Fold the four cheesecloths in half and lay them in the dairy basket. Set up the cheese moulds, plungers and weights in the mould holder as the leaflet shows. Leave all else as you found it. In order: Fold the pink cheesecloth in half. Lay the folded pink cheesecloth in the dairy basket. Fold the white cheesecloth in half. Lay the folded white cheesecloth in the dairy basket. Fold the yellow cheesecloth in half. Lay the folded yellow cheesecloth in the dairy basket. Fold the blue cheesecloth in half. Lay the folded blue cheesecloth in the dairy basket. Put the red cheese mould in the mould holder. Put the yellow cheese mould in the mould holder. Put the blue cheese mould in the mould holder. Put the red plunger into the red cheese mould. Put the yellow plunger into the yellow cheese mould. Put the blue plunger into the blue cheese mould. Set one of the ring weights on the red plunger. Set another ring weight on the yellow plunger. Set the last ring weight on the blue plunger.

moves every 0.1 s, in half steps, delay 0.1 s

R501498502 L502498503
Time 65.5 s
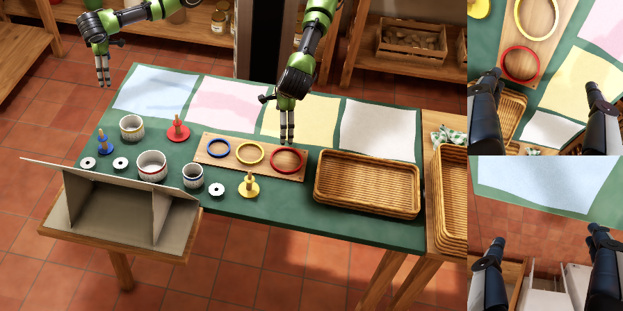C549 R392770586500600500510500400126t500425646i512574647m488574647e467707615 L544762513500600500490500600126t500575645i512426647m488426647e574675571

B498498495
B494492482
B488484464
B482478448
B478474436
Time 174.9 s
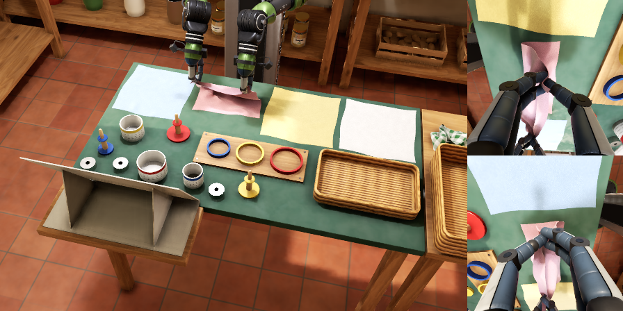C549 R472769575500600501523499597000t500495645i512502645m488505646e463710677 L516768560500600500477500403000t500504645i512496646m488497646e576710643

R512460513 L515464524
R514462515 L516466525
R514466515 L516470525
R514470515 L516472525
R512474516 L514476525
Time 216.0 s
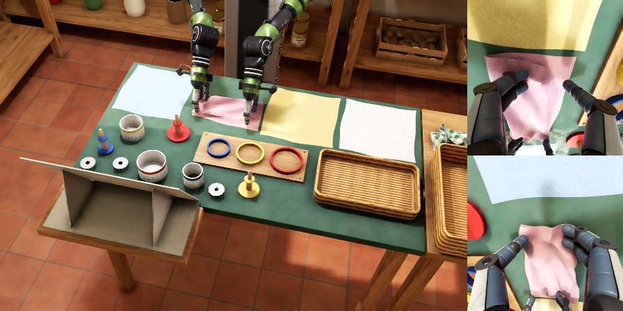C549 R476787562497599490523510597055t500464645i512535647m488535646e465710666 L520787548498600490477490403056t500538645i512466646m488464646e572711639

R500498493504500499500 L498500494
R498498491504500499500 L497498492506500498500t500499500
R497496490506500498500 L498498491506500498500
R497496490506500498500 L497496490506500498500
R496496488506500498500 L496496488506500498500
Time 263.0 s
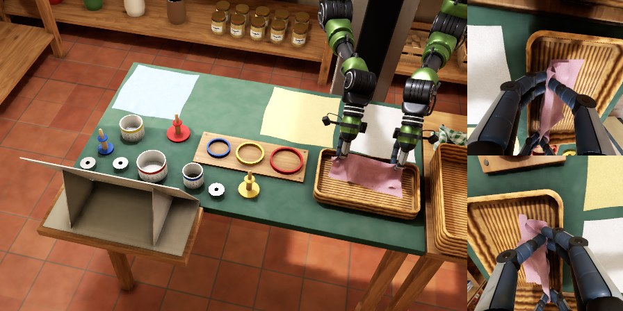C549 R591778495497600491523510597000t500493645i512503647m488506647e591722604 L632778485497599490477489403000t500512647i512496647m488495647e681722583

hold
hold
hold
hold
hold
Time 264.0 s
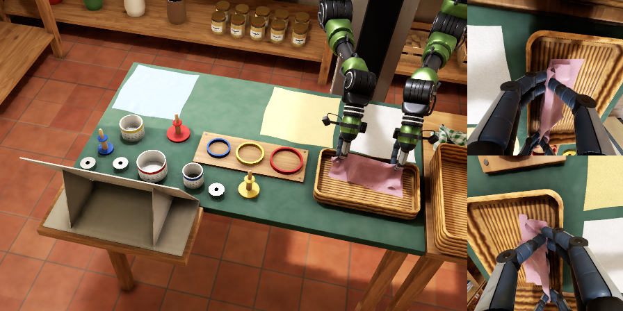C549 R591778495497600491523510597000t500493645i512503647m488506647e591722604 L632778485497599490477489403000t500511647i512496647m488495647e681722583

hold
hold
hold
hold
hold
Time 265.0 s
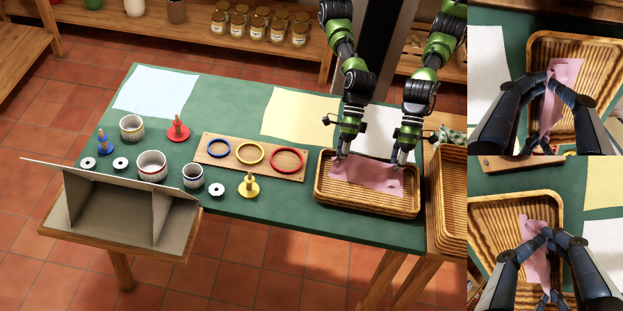C549 R591778495497600491523510597000t500493645i512503647m488506647e591722604 L632778485497599490477489403000t500511646i512495648m488495647e681722583

hold
hold
hold
hold
hold
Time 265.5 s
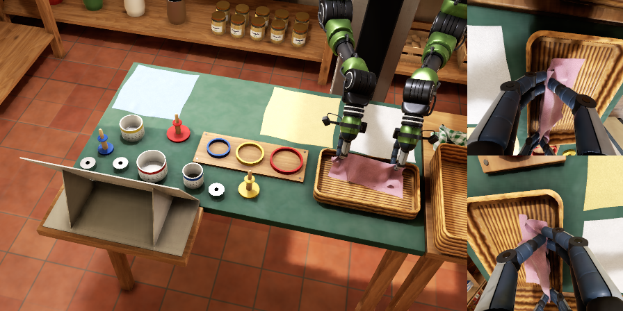C549 R591778495497600491523510597000t500493645i512503647m488506647e591722604 L632778485497599490477489403000t500511646i512495648m488494647e681722583

hold
hold
hold
hold
hold
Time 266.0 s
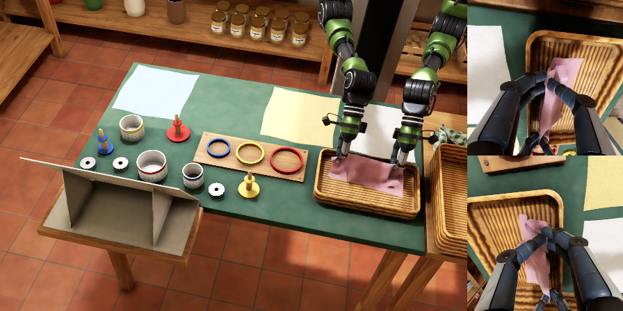C549 R591778495497600491523510597000t500493645i512503647m488506647e591722604 L632778485497599489477489403000t500511646i512495648m488494647e681722583

hold
hold
hold
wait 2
R496486501 L503486498
R496472498 L504472495500498497500
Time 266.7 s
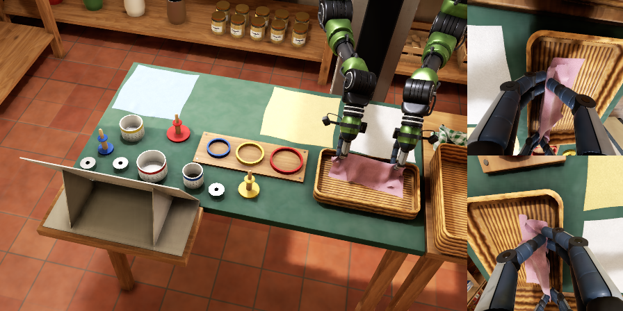C549 R591778495497600491523510597000t500493645i512503647m488506647e591722604 L632778485497599490477490403000t500510646i512494648m488494647e681722583

R495460494 L500458490
R494454489500502500500 L499454486
R492454483 L498452481
R492454479 L498454477
R490458473 L497458472
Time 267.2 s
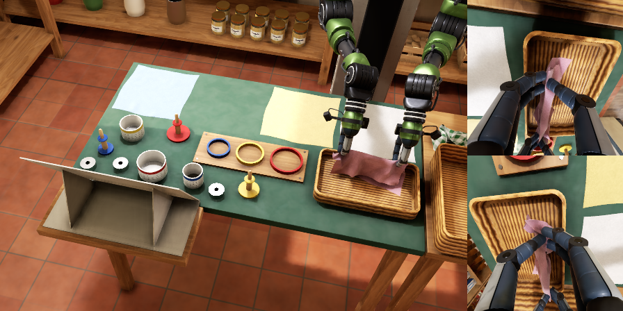C549 R591770493498600491523510597000t500493645i512503647m488506647e591721602 L631770483498599490477490403000t500510646i512494648m488494647e680721581

R489462468 L495462466
R486468458498500501500 L493468458
R485472446497500500500 L491472444
R481476434496500501500 L489476433497500500500
R479480426496500501500 L486478425496500501500
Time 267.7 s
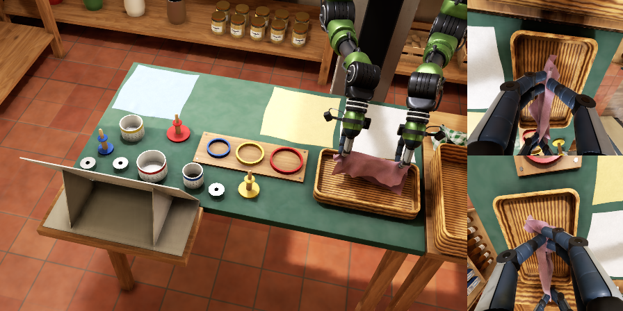C549 R589764484498599490523510597000t500493645i512503647m488506647e591718595 L629764475498600490477490403000t500510646i512494648m488494647e676718574

R479484428 L486482425
R480490437496500501500 L488490434496500501500
R483506450 L492506446
R487522462 L495522461
R490540477 L498538474
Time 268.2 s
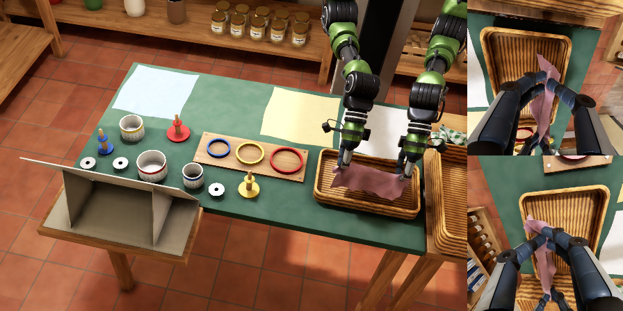C549 R586762472497599488523512596000t500493645i512503647m488506647e590712583 L626762462498599489477488403000t500510646i512494648m488494647e672711563

R493550488 L502550486
R497554502501500502500 L506554501
R500554517 L509554516502500499500
R504550532504500499500 L511550532
R507548545504500499500 L514548542503500498500
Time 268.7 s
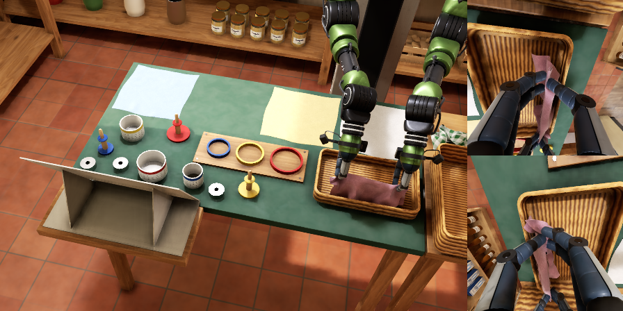C549 R585771470497599488523512597000t500493645i512503647m488506647e590709580 L626772460498599489477488403000t500510646i512494648m488494647e671709560

R507542550506500498500 L515542546506500498500
R509538551506500498500 L516538548506500498500
R508532547 L515532544506500498500
R507528542506500501500 L513528540506500498500
R506524538506502501500 L512522536
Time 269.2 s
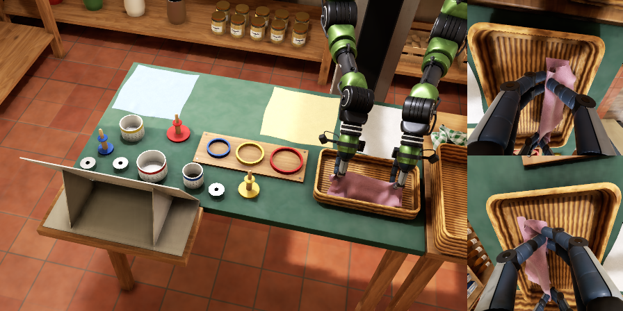C549 R587779478499600492523509597000t500493645i512503647m488506647e590713585 L628779468498600492477492403000t500510646i512494648m488494647e673713565

R505520536 L512520533503500498500
R505518534504502499500 L511516532503500498500
R504514532504500499500 L512512529503500498500
R503510528504500499500 L510510527
R502508526504500499500 L509508526504500499500
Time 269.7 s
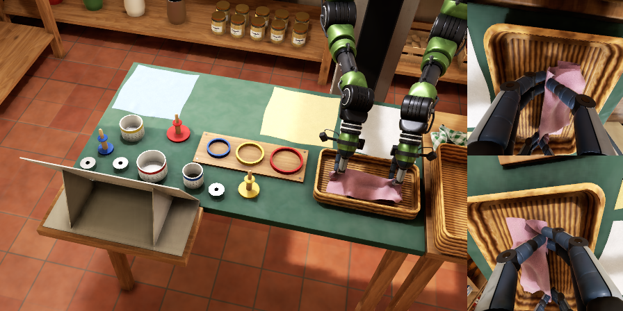C549 R589783484499600494524506597000t500493645i512503647m488506647e591716590 L629783474499600495477495403000t500510646i512494648m488494647e675716570

R502504519
R500502513
hold
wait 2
R498500507t500529481i500477486m500477487 L505498504t500469481i500525485m500524486
R497498510t500510492i500495494m500494494 L505498506t500488492i500507493m500507494
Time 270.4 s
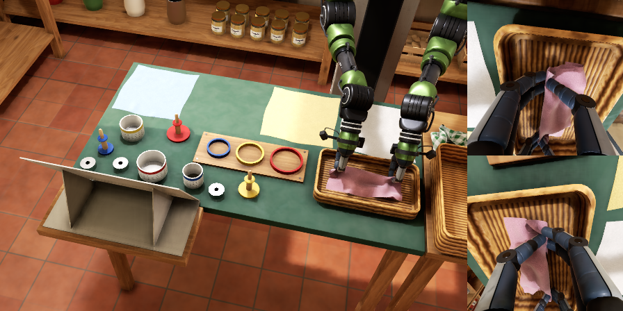C549 R589783486499600496524504597000t500493645i512503647m488506647e591717592 L630783477499600496477496403000t500510646i512494648m488494647e675717571

R498498511t500487499i500516499m500515499 L506496508t500511499i500486498m500486499
R500496513t500478501i500519500m500522500 L506496511t500519500i500479499m500479499
R501496512t500474503i500526501m500524501 L503496510t500522501i500477500m500477500
R503496510t500486502i500516501m500513501 L501496512t500513501i500486501m500487501
R504496509t500496500i500508500m500504500 L500494510t500504500i500495500
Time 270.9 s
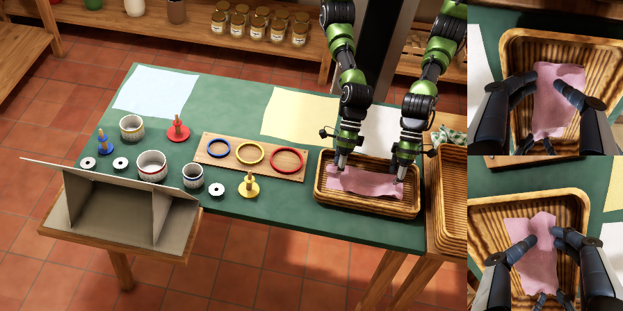C549 R589783488499600496524504597030t500475645i512521647m488524647e591718593 L631783478500600496477496403032t500525645i512477646m488476646e676717573

R503496510i500501500 L503494510m500500501
R504496512 L503496510
R503496510i500501500 L503496510
hold
R502498506m500501500
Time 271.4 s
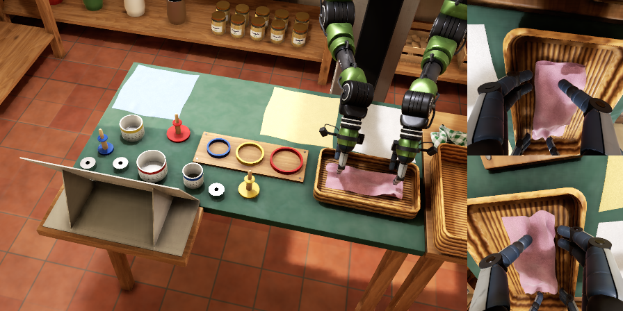C549 R589782489499600496524504597039t500471645i512527647m488527646e591718595 L631782479500600496477496403040t500530645i512472646m488472647e677718574

Lm500499499
Ri500502500m500502500
Li500499501
hold
Lm500498500
Ri500503501
R500498503m500503501 L500496503i500499500m500499501
R501486502 L500484503m500499501
R503470500i500503500 L498470501
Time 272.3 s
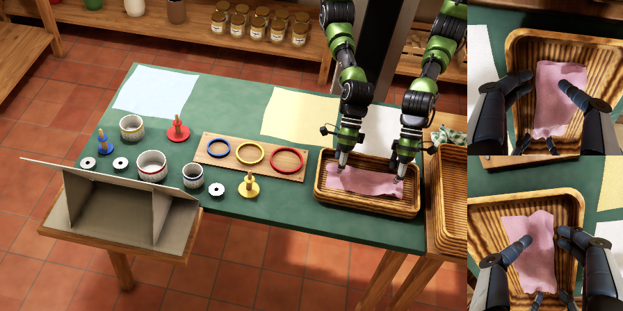C549 R589782490499600496524504597040t500471645i512528647m488528646e591718595 L631782480500600497477497403041t500530645i512472647m488472646e677718574

R503454498497498500500i500501500m500501500 L497454500
R502446493i500499500m500499500 L496446498m500501500
R499450488 L494448492
R496456485 L495456486
R496466481 L496468481i500501500
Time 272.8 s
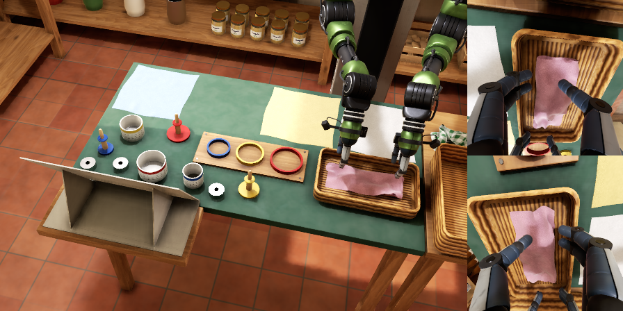C549 R590775489499600495523505597041t500471645i512529647m488529647e591718595 L630775479500600496477496403041t500530645i512471647m488472647e677718574

R496478481 L496478481
R496486485 L496486485
hold
hold
L501498502498500501500
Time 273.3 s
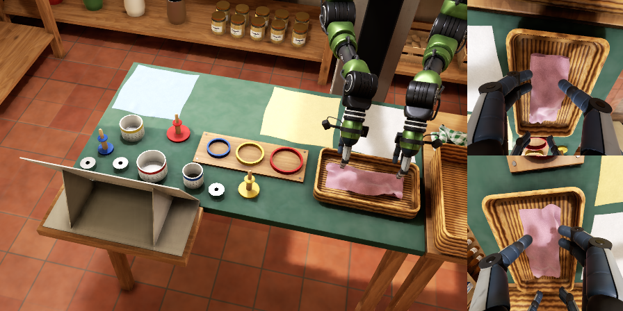C549 R589770485499600496523505597041t500471645i512528647m488529647e591717592 L629770476500600496477496403041t500530645i512472647m488472647e675716571

hold
hold
R498504494
R492510486503500500500
R488518477
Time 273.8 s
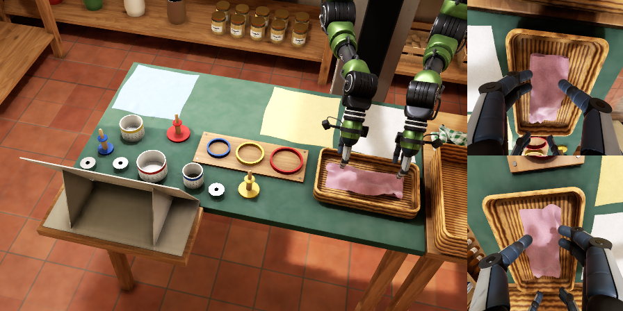C549 R589771485499600495523505597041t500471645i512528647m488529647e591717592 L629770476499600496477496403041t500530645i512472647m488472647e675717571

R484522469504500499500
R483528468
R483530468503500500500
R486536475503500500500
R489538478
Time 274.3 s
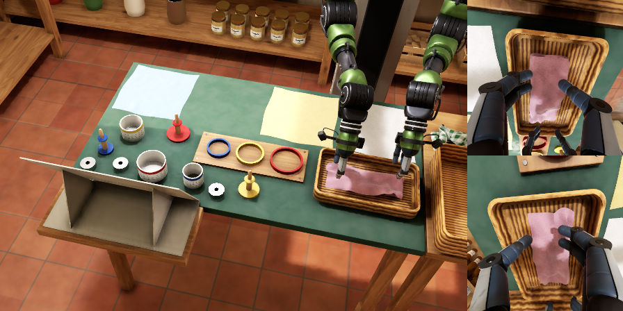C549 R586776479499600498523502597041t500471645i512528647m488529647e590712584 L629770475499600496477496403041t500530645i512472647m488472647e675717571

R492540486502500499500
R494540492
R496538495
R497536500
R499532498500500500500
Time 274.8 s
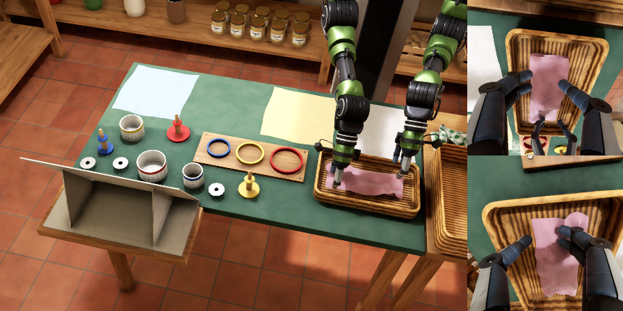C549 R584784476500600500523500597041t500471645i512528647m488529647e589708578 L629770475499600496477496403041t500530645i512472647m488472647e675717571

R500526500
R500518503
Rm500499500
Ri500499499
hold
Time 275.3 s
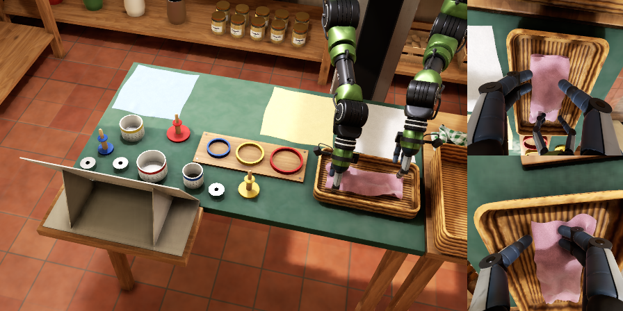C549 R584787475500600500523500597040t500471645i512528647m488529646e589706575 L630770476499600496477496403041t500530645i512472647m488472647e675717571

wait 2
R501508504
hold
Ri500501501
Rt500504500i500497501m500496501
R500508507t500505500i500496500
R502508509t500505500i500495500
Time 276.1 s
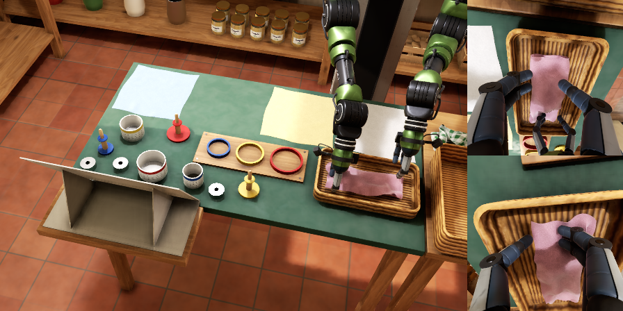C549 R584787475500600500523500597038t500473645i512527647m488528646e589706575 L629770476499600496477496403041t500530645i512472647m488472647e675716571

R501508512t500505500i500495500m500496500
R502508513t500505500i500495500m500496500
R502508513t500505500i500495500m500496500
R504508515t500505500i500496500m500497501
R504508515t500505500i500496500m500497501
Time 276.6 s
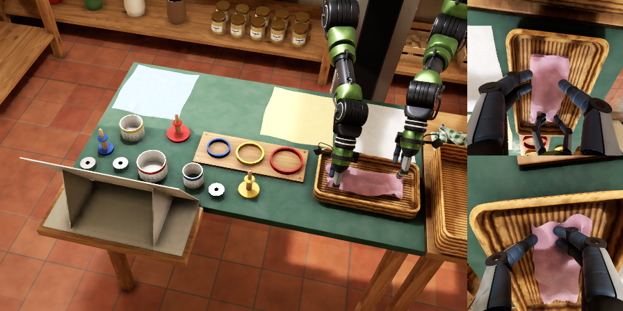C549 R584787477500600500523500597024t500480645i512520646m488523646e589707577 L630770476499600496477496403041t500530645i512472647m488472647e675717571

R504508515t500505500i500496500m500497501
R504508515t500505500i500496500m500497501
R504508515t500505500i500496501m500497501
R502508516t500505500i500496501m500497501
R502508516t500505500i500496500m500497501
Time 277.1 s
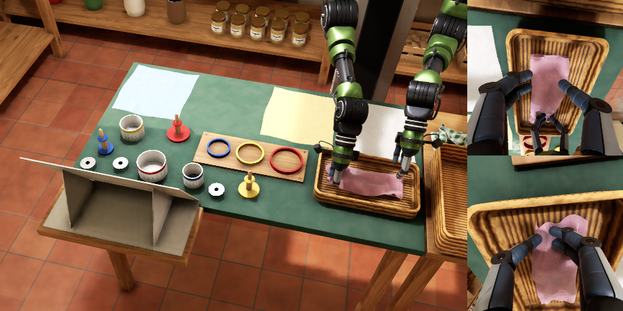C549 R585787478500600500523500597011t500487645i512514646m488517646e589709579 L629770476499600496477496403041t500530645i512472647m488472647e675717571

R502508516t500505500i500496500m500497501
R504508515t500505500i500496500m500497501
R502508513t500505500i500496500m500497501
Rt500505500i500496500m500497501
Rt500506500i500496501m500497501
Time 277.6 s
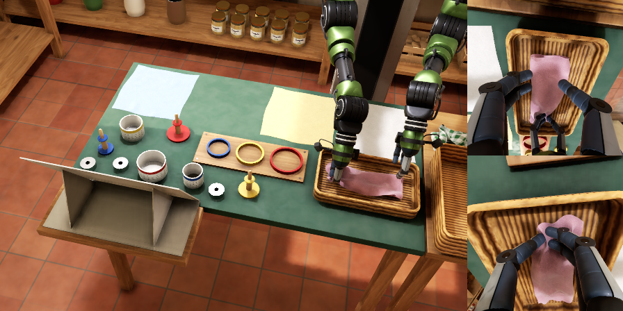C549 R585787479500600499523501597000t500492646i512508646m488511646e589710581 L629770476499600496477496403041t500530645i512472647m488472647e675717571

Rt500506499i500495500m500496500
Rt500503499i500494499m500495500
Ri500495499m500494500
Ri500497499m500497500
Rt500517492i500488495m500491496
Rt500529483i500479489m500482490
Rt500536474i500472483m500475485
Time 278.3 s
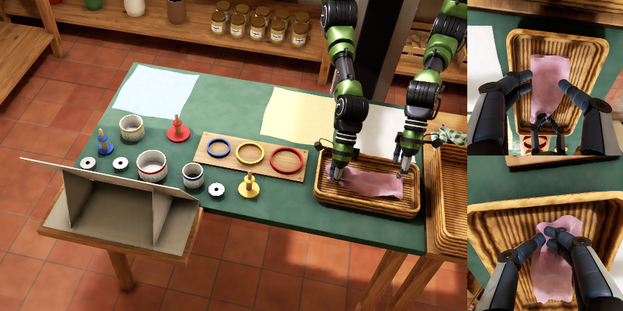C549 R585787480500600499523501597000t500492647i512506648m488508647e589711582 L630770476499600496477496403041t500530645i512472647m488472647e675716571

hold
Rt500533476m500477487
Rt500532477
hold
R500506507
R502500506 L500498500
R502490506 L502496499501500502500
R502480503 L500494497501500504500
